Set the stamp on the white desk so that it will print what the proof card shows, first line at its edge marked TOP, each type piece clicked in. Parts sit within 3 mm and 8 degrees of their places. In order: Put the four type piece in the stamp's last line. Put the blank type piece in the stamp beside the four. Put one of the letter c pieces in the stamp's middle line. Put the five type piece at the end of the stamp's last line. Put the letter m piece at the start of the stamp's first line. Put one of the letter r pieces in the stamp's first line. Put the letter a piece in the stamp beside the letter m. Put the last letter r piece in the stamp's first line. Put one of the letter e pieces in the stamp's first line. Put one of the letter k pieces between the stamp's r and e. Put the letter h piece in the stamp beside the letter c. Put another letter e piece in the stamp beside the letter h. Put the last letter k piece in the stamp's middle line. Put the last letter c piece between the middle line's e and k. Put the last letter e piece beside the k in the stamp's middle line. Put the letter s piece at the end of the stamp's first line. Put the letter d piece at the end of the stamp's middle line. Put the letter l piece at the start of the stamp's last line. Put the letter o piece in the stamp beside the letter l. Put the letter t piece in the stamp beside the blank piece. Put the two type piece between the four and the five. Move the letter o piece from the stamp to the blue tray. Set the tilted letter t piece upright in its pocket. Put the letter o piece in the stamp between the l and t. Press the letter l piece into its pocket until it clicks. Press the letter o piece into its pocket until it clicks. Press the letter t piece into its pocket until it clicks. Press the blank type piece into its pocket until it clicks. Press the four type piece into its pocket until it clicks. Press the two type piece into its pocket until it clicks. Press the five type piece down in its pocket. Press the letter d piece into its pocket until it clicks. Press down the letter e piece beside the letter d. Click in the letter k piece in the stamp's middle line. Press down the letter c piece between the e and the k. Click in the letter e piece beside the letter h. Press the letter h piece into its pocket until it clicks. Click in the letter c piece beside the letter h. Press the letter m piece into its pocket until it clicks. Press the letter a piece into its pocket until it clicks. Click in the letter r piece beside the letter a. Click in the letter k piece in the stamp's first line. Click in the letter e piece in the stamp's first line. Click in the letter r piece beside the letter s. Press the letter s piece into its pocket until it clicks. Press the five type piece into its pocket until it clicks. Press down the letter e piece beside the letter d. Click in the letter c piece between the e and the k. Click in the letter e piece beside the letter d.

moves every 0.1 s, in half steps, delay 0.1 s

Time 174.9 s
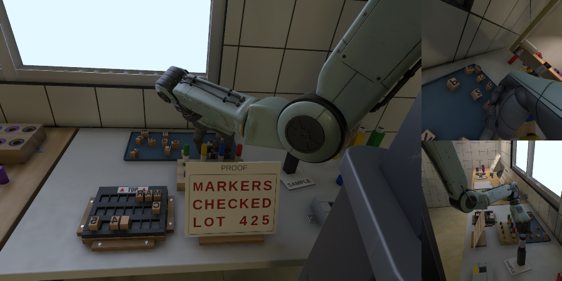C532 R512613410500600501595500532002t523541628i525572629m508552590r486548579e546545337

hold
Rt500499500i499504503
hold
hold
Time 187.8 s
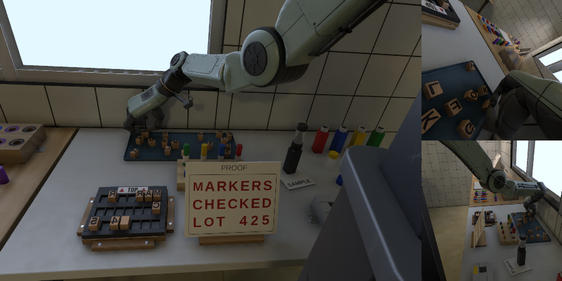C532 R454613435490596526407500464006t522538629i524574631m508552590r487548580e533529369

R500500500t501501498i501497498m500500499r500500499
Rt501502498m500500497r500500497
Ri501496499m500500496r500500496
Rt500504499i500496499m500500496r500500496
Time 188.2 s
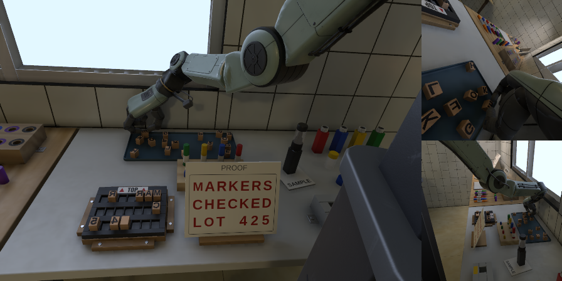C532 R454613435490596526407500464006t522537628i524573630m508553587r487548577e533528369

Ri500495498m500500496r500500497
Rt501506498i501494497m500500496r500500497
Rm500500496r500501497
R500498500t500507497i501493497m500500496r500501497
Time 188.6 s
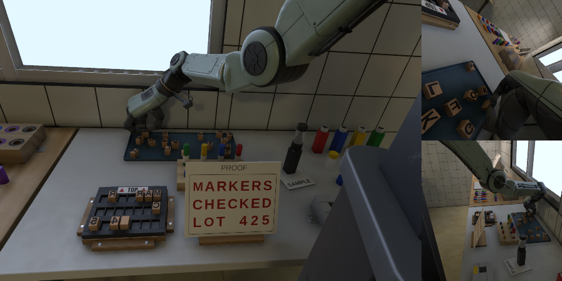C532 R454613435490596526407500464006t522537629i524573631m508553583r487548574e533528369

R500494500t500508497m500500497r500501497
R501480498m500501497r500501497
R500460494500504500500
R500452484500510500500t501508497m500501498r500501498
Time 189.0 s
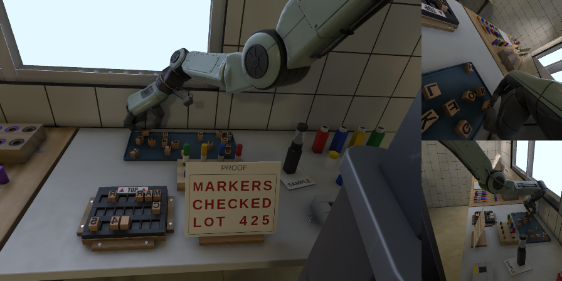C532 R454610435490596526407500465006t522538629i524573631m508553578r487550569e533529368

R502464467498522499500
R503476454498532499500
R502482446498536499500
R502484443500538500500
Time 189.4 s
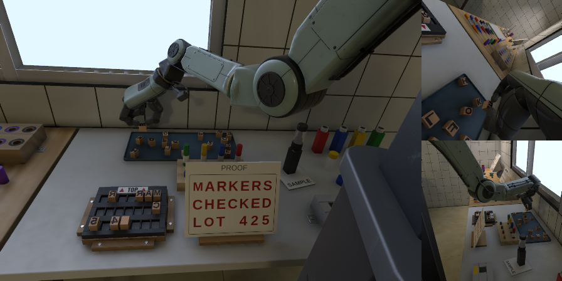C532 R455602427495596526402500482007t522538629i524573631m508554576r487551568e538537357

R502486443500540500500
R504490445498540499500
R502492446498540499500
R502494446498538499500
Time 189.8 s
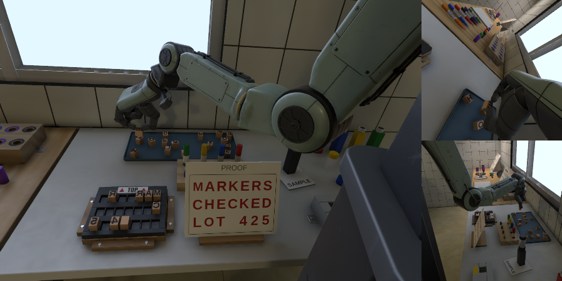C532 R456599415504597526401501513007t522538629i524573631m508554576r487551568e545544342

R502494446498538499500
R504494447498538499500
R504494447499538502500
R502496446499538502500
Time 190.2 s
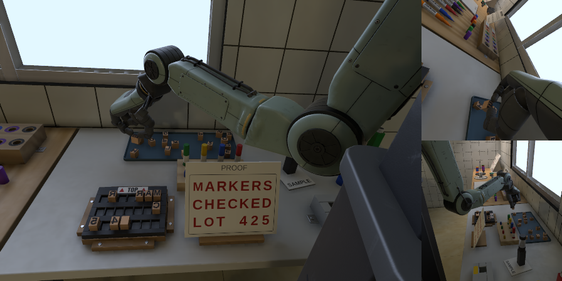C532 R457598403512597523409501541007t522538629i524573631m508554576r487551568e549546332

R504498445498540499500
R502496443498542499500
R503498442497542500500
R503500439497544500500
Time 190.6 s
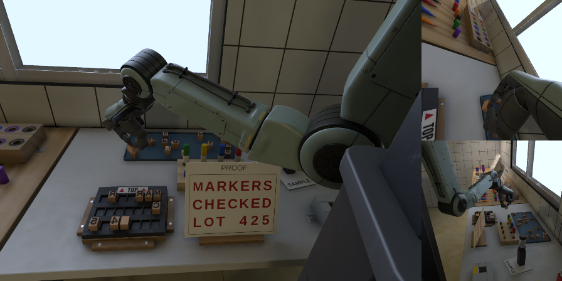C532 R458597392517597518423501564007t522538629i524573631m508554576r487551568e551547326

R503500436497548500500
R503502433497550500500
R504506429497552500500
R505508427497552500500
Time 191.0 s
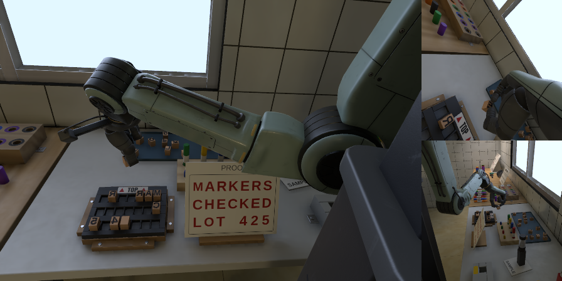C532 R459597375521597509455502589007t522538629i524573631m508554576r487551568e548547323

R506510433497548500500
R505514440497544500500
R503516454496534499500
R501518469497522497500
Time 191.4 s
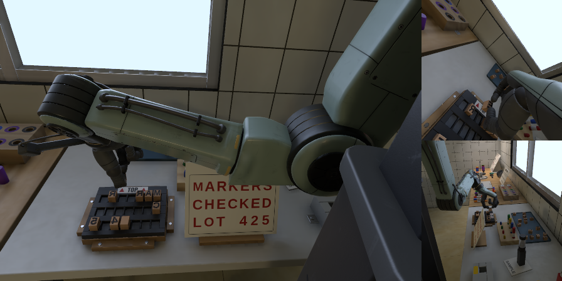C532 R461600361521598501489502599007t522538629i524573631m508554576r487551568e542546321

R500516484498510499500
R500510494
R500504500497500500500
hold
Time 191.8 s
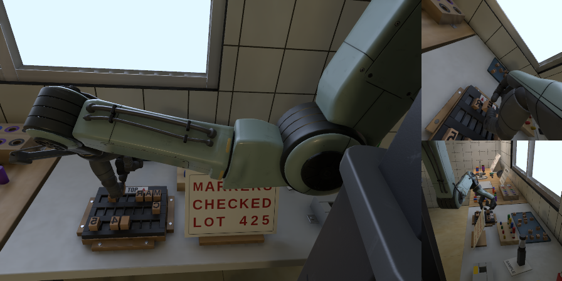C532 R461603358522598499496502600007t522538629i524573631m508554576r487551568e540545320

hold
hold
hold
R501504498
R500510497501500498500
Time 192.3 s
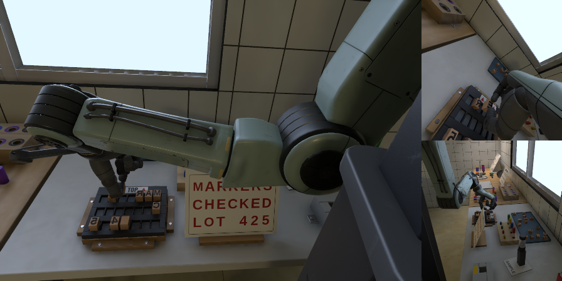C532 R461602358522598498496503600007t522538629i524573631m508554576r487551568e539545321

R500516497
R500520500
R500520500
R500516500
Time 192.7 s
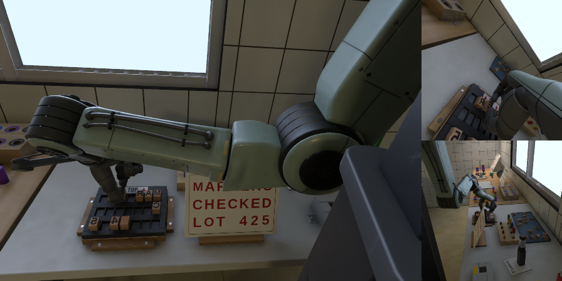C532 R461606358523597498496503600007t522538629i524573631m508554576r487551568e539545320

R500510500
R500508500
hold
hold
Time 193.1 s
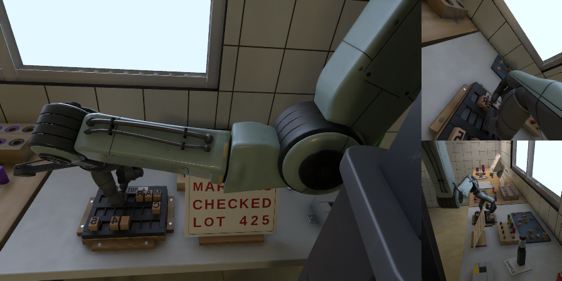C532 R461609358523597498496503600007t522538629i524573631m508554576r487551568e539545320

Rt502506497i501494497r500501500
Rt500502499i500498499r500501500
Rt500499500i500501500r500499500
Rr500499500
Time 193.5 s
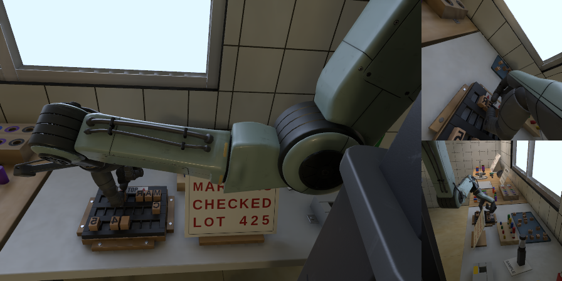C532 R461609357522597498496503600007t522537629i524573631m508554576r487552568e539545320

Rt500499500i500501500
Rt500498500i500503500m500500501r500500501
Rt500499500m500499506r500498506
Rm500500507r500499506
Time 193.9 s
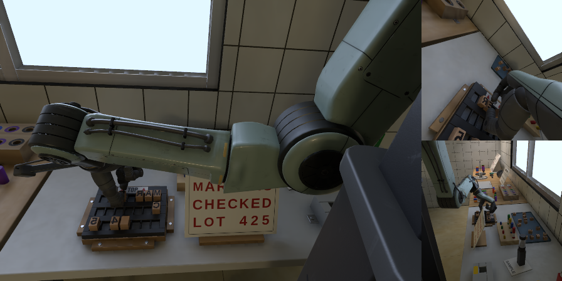C532 R461609357522597498496503600010t522536629i524575631m508554577r487550568e539545320

R500498500m500500507r500499507
R500492500m500500506r500499506
R500486503m500499506r500499505
R497474524502506504500
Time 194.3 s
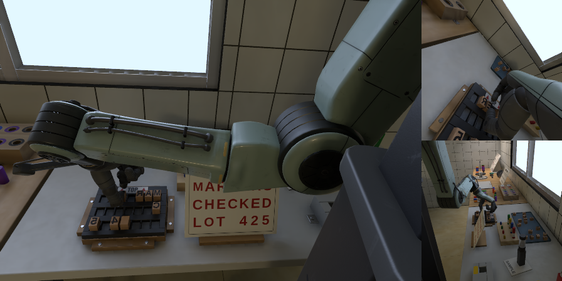C532 R460607358522597498496503600010t522536629i524576631m508553586r487548578e539545320

R492466549501512508500
R485470577501518514500
R482482602501522517500
R483492613504524517500
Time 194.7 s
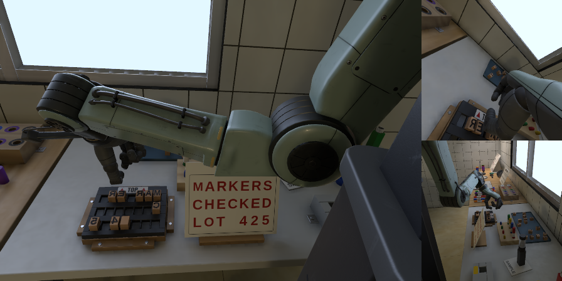C532 R458601371514599497506502600010t522536629i524576631m508552589r487548579e537544323

R485500614505526518500
R489504613507526519500
R493508614508524518500
R497516612507524517500
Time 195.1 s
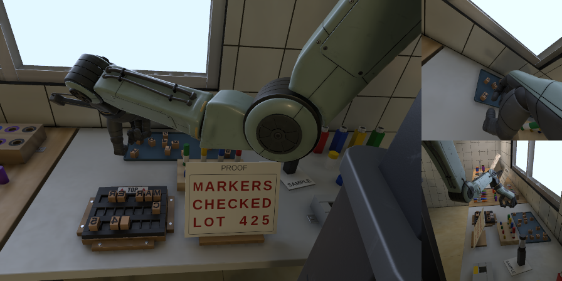C532 R454602396501600498525502597010t522536629i524576631m508552589r487548579e531541332

R498522611508524515500
R502528598509520514500
R504532581508516512500
R503536548506510508500
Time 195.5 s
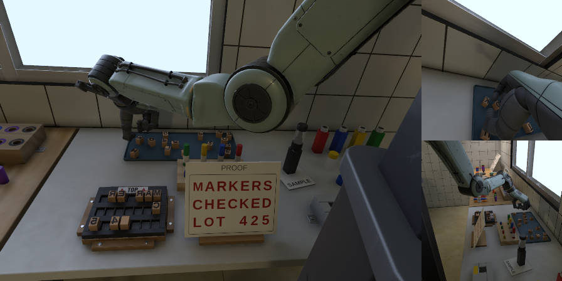C532 R454606417491600503539501592010t522536629i524576631m508552589r487548579e525536343

R500534518505504504500
R500526503
R498512499
hold
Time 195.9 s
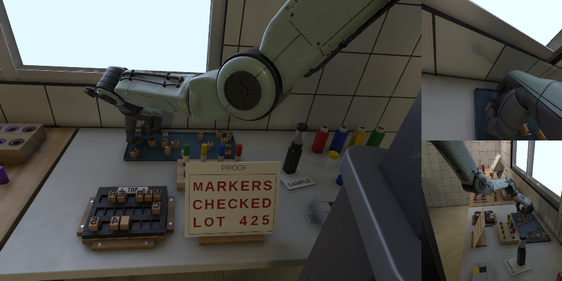C532 R454613424488599506543500590010t522536629i524576631m508552589r487548579e522534347

hold
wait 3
R503500500t501503500i500496500
R504500498t500505500i500495500
Rt500504500i500495500
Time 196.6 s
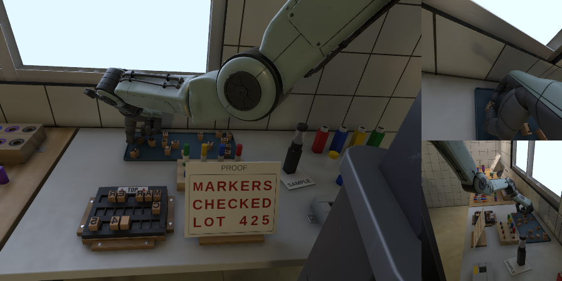C532 R454613424488599506543500590010t522536629i524576631m508552589r487548579e522534347

Rt500500499i500498499
Rt501502497i501496497m500500498r500500498
Rt501502498m500500496r500500497
Rt501504498i501496498r500500496
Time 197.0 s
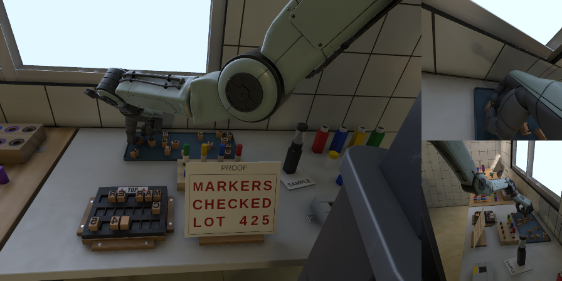C532 R454613423488599506543500590006t522537629i524573631m508552589r487548579e522534346

Rt500505499m500500496r500500497
Rt500506498i501495498m500500496r500500497
Rm500500496r500501497
hold
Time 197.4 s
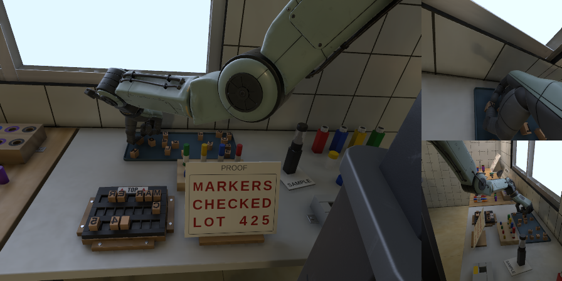C532 R454613423488599506543500590006t522537629i524573630m508553583r487548574e522534346

Rt501507497i501493497m500500497r500501497
hold
R500494500t501508497m500500497r500501497
R500484500
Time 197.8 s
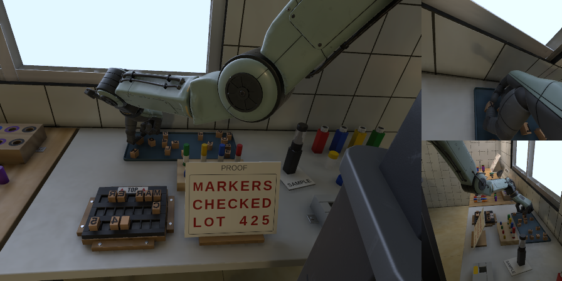C532 R454613423488599506543500590006t522537629i524573630m508553579r487550571e522534346

R501464493m500501498r500501498
R502448480499496502500
R504452453499490502500
R504462426499484502500
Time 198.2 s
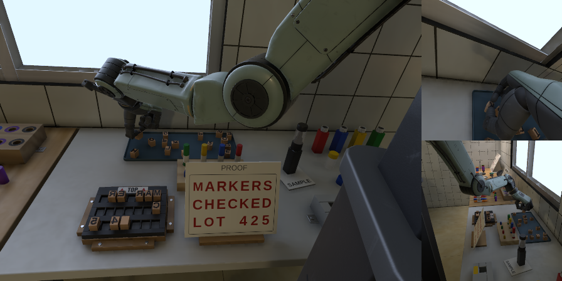C532 R454606421487599506542500591007t523538629i524573631m508553577r487551568e525536344

R507472405500478503500
R510478392500476503500
R514486384497474503500
R517490381497472503500
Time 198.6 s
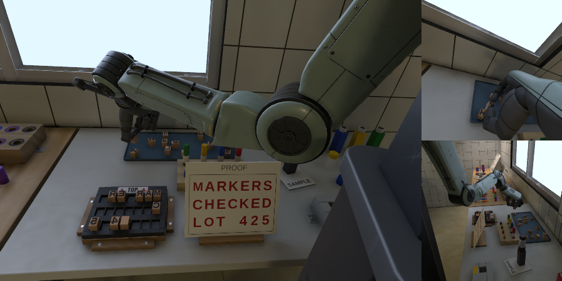C532 R456599402484599504528501596007t523538629i524573631m508554577r487551568e538544332

R521496382497472503500
R524500385496472505500
R526506392496472505500
R525514402497476503500
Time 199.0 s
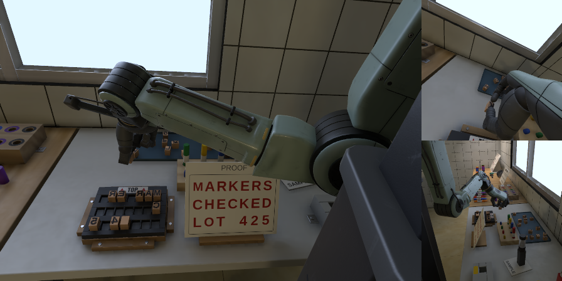C532 R459597379482598500511502599007t523538629i524573631m508554577r487551568e555548322

R519520424497482503500
R514524451496486502500
R507522474497492500500
R501514490
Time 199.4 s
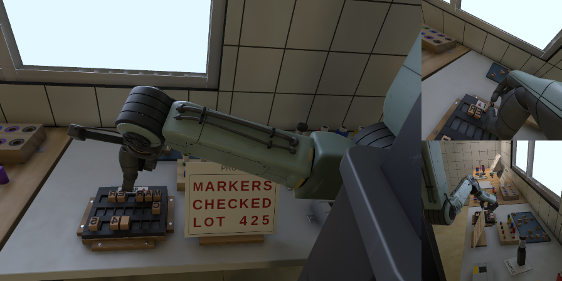C532 R464600360480598496495503600007t523538629i524573631m508554577r487551568e567549318

hold
hold
hold
hold
hold
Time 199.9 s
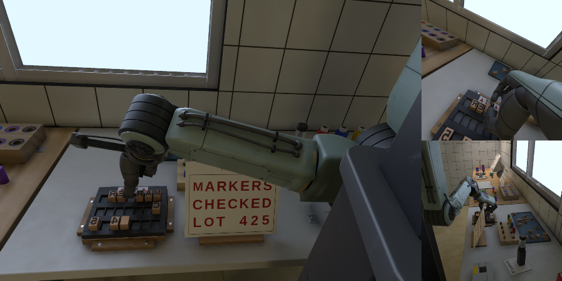C532 R464603358480598495492504600007t523538629i524573631m508554577r487551568e568549318

R500506500501498496500
R501510498501496493500
R501516498
R500520500501500498500
R500518500
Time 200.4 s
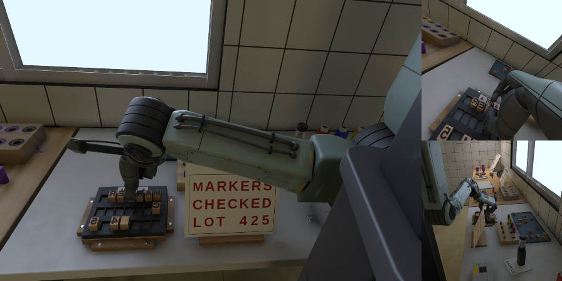C532 R465605358483598495491504599007t523538629i524573631m508554577r487551568e567549318

R500514500
R500512500
R500508500
hold
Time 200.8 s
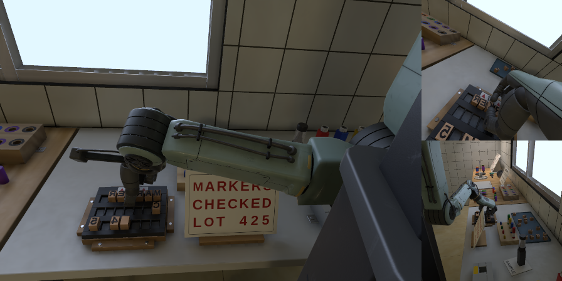C532 R465608358483598496491503600007t523537629i524573631m508554577r487551568e567549318

R500500500
hold
hold
Rt500504498i500496498
Rt500501500i500499500
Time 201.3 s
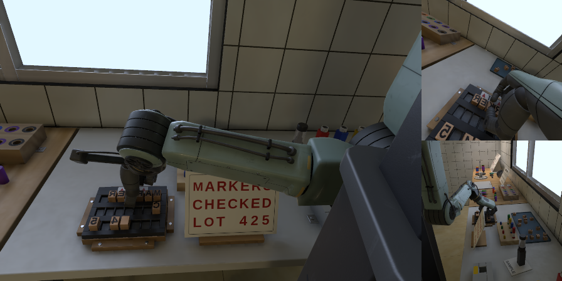C532 R465609358483598496491503600007t523537629i524573631m508554577r487551568e567549318

Rt500499500i500501500
hold
Rt500498500i500502500
Ri500503500m500499504r500499504
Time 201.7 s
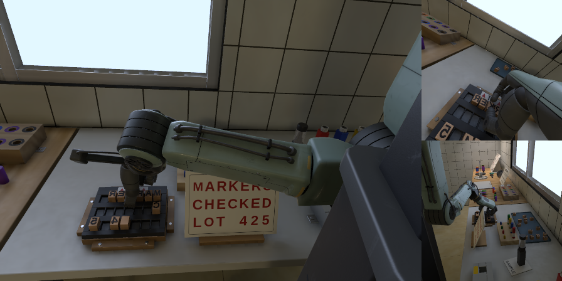C532 R465609358483598496491503600008t522537629i524574631m508554577r487551568e567549318

Rt500499500m500499508r500499506
Rm500499509r500499506
R500496500t500501500m500500507r500499506
R500488500m500500504r500499505
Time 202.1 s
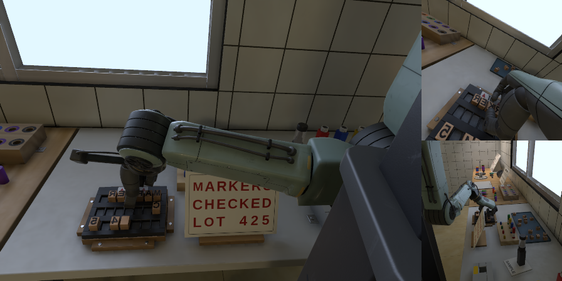C532 R465609358483598496491503600010t522535629i524576631m508552586r487549574e567549318

R495476514501504496500i499500500m500500503r500499504
R484464542501512487500
R473464567502518480500
R468480584501524474500
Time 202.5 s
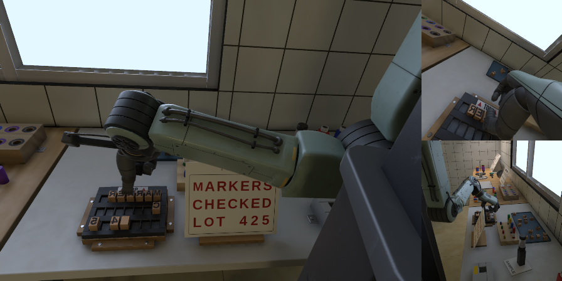C532 R463603364489599497497503600009t522536629i523576631m508552589r487548579e561549319

R469492593501526474500
R474498589500524476500
R483504583500522476500
R486508576499520477500
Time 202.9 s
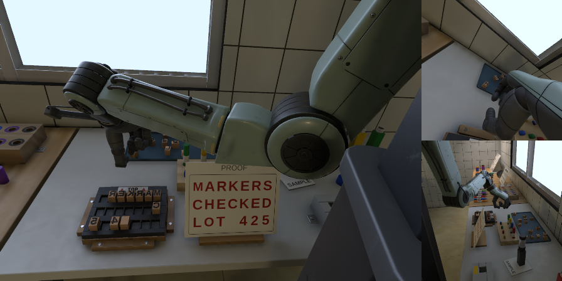C532 R458602381505600497514502599009t522536629i523577631m508552589r487548579e538544327

R489512567497518482500
R491514559498516485500
R493516553499514486500
R494518546499512489500
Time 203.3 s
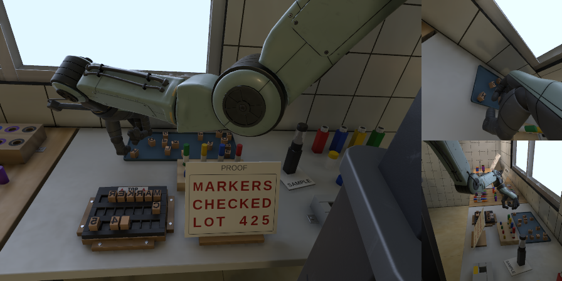C532 R456605398520598492529501596009t522536629i523577631m508552589r487548579e520535338

R497524537499510492500
R499528523500506494500
R499530510
R502526501
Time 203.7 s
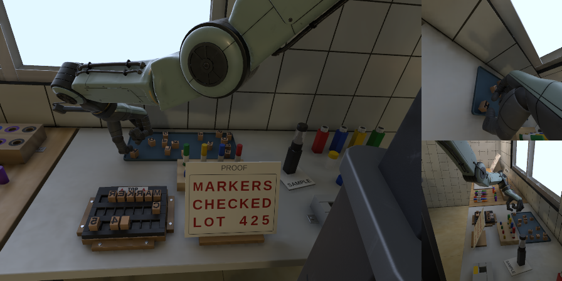C532 R455609405526596490535500594009t522536629i523577631m508552589r487548579e508525346

R500514500
hold
R500500500500500500500
hold
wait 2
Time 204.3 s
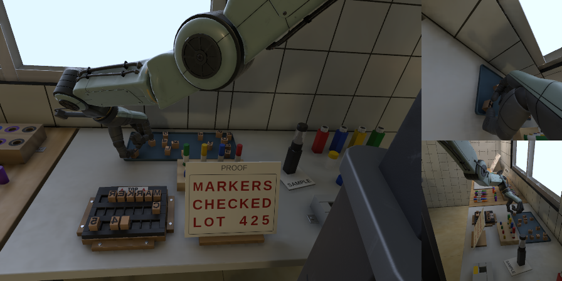C532 R455613405526596490535500594009t522536629i523577631m508552589r487548579e505523347

Rt500501500i500498500
Rt500504500i501495500
Ri501495500
Rt500500499i501495500
Rt500500498i500498498
Rt500503498i500496497m500500497r500501497
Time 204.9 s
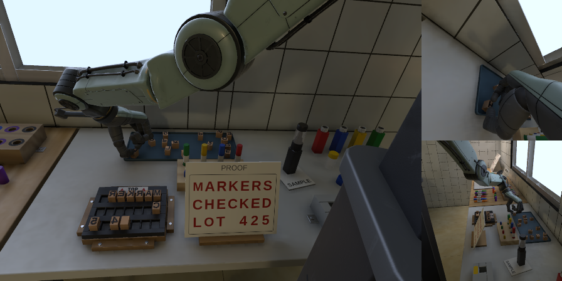C532 R455613405526596490535500594006t522538629i524574632m508552589r487548579e505523347

Rt501505498m500500496r500500496
Rt501506498i501495498m500500496
Rt501507498i501494498m500500496r500500497
Rm500500496r500500497
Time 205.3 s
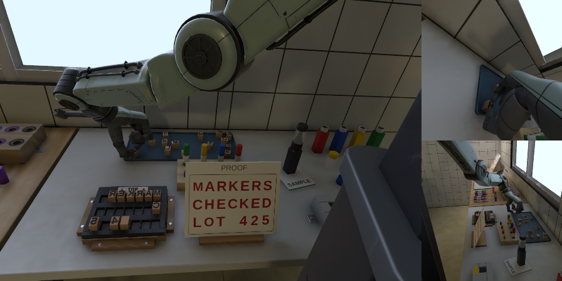C532 R455613405526596490535500594006t522537628i524573630m508552586r487548576e505523347

Rt501508497i501493497m500500496r500500497
Ri501492496m500500496r500501497
R500496500m500500496r500501497
R500486500
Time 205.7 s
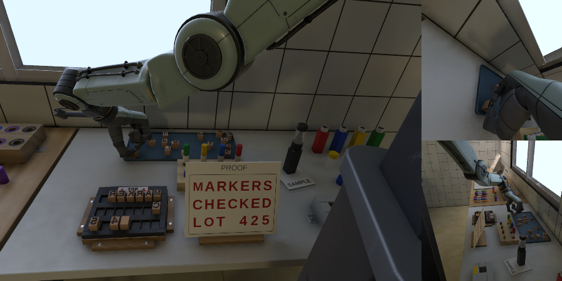C532 R455613405526596490535500594006t522538629i524573631m508552581r487548572e505523347

R501468498500498500500m500501498r500501497
R502456494500492500500
R505462486500478500500m500501498r500501498
R507476480500468500500
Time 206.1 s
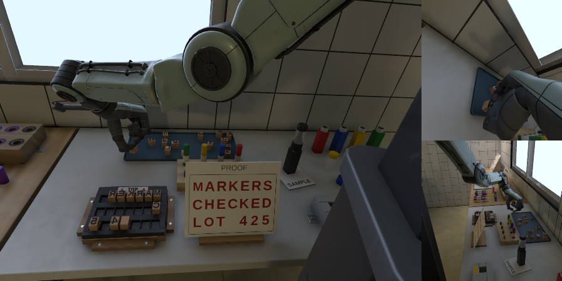C532 R455608405526596491534500594006t522537629i524573631m508553577r487550569e510527345

R508484475500460500500
R508486470500450500500
R511488467499444502500
R513488464499438502500
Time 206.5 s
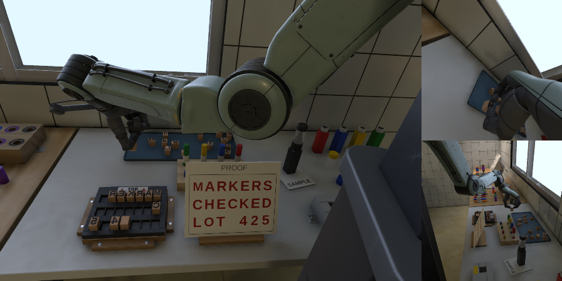C532 R457602400527596499503500600007t522537629i524573631m508554576r487551567e524537336

R514488459499432502500
R514490457499430502500
R514492459499432502500
R513494461499434502500
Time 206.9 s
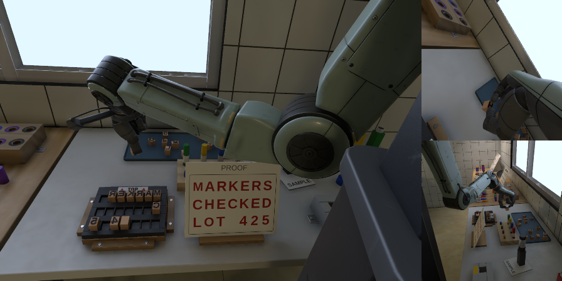C532 R460599391524596511454501589007t522537629i524573631m508554576r487551567e543546328

R513494464497438500500
R513496467497440500500
R512498468499442502500
R512498468499444502500
